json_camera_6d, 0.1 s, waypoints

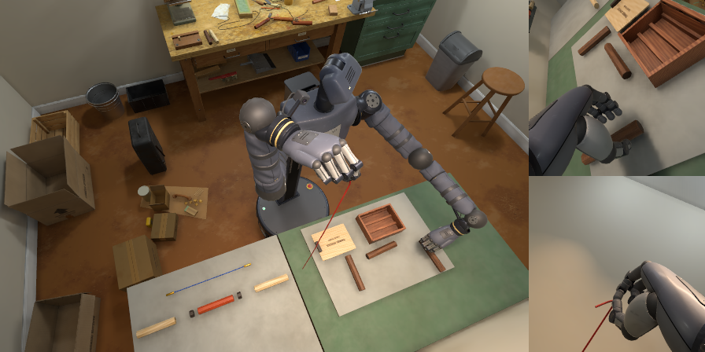R 159 12 530, 60 76 22, 43 -8 -90, 0, tips 17 41 107, 19 51 108, 6 45 63, -10 43 56, -22 42 51. L 734 285 1280, 9 46 88, 92 -38 10, 40, tips 15 -19 124, 21 -74 125, 4 -75 125, -12 -76 122, -27 -77 109. Base. Camera 2170, 0 -50 -87
{"right": {"position": [0.159, 0.012, 0.530], "rotation": [0.673, -0.640, 0.371, 0.426, -0.075, -0.902], "gripper": 0.000, "thumb": [0.017, 0.041, 0.107], "index": [0.019, 0.051, 0.108], "middle": [0.006, 0.045, 0.063], "ring": [-0.010, 0.043, 0.056], "little": [-0.022, 0.042, 0.051]}, "left": {"position": [0.734, 0.285, 1.280], "rotation": [-0.378, -0.802, 0.463, 0.921, -0.376, 0.102], "gripper": 0.040, "thumb": [0.015, -0.019, 0.124], "index": [0.021, -0.074, 0.125], "middle": [0.004, -0.075, 0.125], "ring": [-0.012, -0.076, 0.122], "little": [-0.027, -0.077, 0.109]}, "base": [0.000, 0.000, 0.000]}

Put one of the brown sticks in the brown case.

{"right": {"position": [0.159, 0.012, 0.530], "rotation": [0.675, -0.641, 0.365, 0.423, -0.070, -0.904], "gripper": 0.000, "thumb": [0.021, 0.063, 0.091], "index": [0.023, 0.033, 0.093], "middle": [0.006, 0.045, 0.063], "ring": [-0.010, 0.044, 0.055], "little": [-0.022, 0.042, 0.051]}, "left": {"position": [0.734, 0.285, 1.280], "rotation": [-0.389, -0.800, 0.456, 0.917, -0.383, 0.111], "gripper": 0.041, "thumb": [0.015, -0.019, 0.124], "index": [0.021, -0.074, 0.125], "middle": [0.004, -0.075, 0.125], "ring": [-0.012, -0.076, 0.122], "little": [-0.027, -0.077, 0.109]}, "base": [0.000, 0.000, 0.000]}
